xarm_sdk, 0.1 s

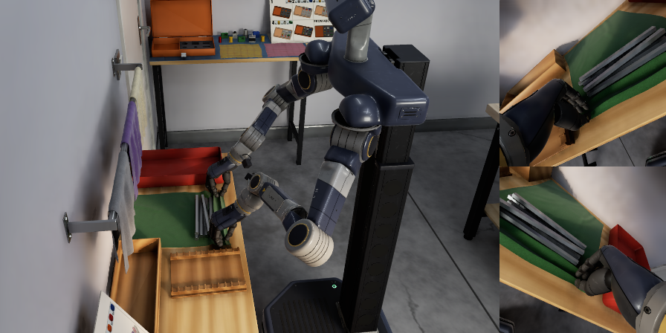R 419 -140 16, 4 4 -100, 100 0 4, 3, tips 15 35 125, 21 52 126, 4 55 126, -12 56 122, -28 57 110. L 420 98 16, 4 -3 -100, -100 1 -4, 6, tips 15 -34 125, 21 -54 126, 4 -55 126, -12 -54 122, -28 -58 110. Base. Camera 492 1303 1057, -11 -83 -54, -99 12 1
right.set_servo_cartesian([418.9, -139.6, 15.7, 178.0, -2.0, 90.0])
right.set_gripper_position(30)
right.move_thumb(15.2, 35.2, 124.8)
right.move_index(21.0, 52.2, 126.0)
right.move_middle(4.1, 55.0, 125.6)
right.move_ring(-12.5, 55.6, 122.0)
right.move_little(-28.1, 57.3, 109.5)
left.set_servo_cartesian([420.2, 98.0, 15.6, -177.9, -1.8, -90.4])
left.set_gripper_position(50)
left.move_thumb(15.2, -33.7, 124.6)
left.move_index(20.7, -53.8, 126.3)
left.move_middle(3.5, -54.9, 125.8)
left.move_ring(-12.4, -54.4, 122.1)
left.move_little(-27.9, -57.7, 109.6)
base.move(0.0, 0.0, 0.0)

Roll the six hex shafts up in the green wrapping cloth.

right.set_servo_cartesian([419.7, -139.7, 13.3, 177.9, -1.9, 89.9])
right.set_gripper_position(0)
right.move_thumb(15.2, 41.2, 124.8)
right.move_index(21.0, 46.5, 124.3)
right.move_middle(4.1, 49.0, 125.6)
right.move_ring(-12.5, 49.6, 122.0)
right.move_little(-27.1, 51.3, 109.5)
left.set_servo_cartesian([422.2, 97.8, 14.1, -177.8, -1.8, -90.4])
left.set_gripper_position(0)
left.move_thumb(15.2, -39.7, 124.6)
left.move_index(20.7, -46.8, 124.3)
left.move_middle(3.6, -48.8, 125.8)
left.move_ring(-12.5, -48.4, 121.2)
left.move_little(-27.9, -51.7, 109.6)
base.move(-0.2, 0.2, 0.0)
